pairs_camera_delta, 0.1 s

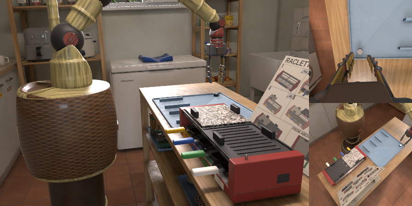R 317 -126 1506, 3 96 27, -98 9 -20, 46. Camera 408, -4 -96 -28

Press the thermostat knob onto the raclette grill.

position x=+0 y=+3 z=+2 rotation rx=+0.4 ry=+0.1 rz=-0.1
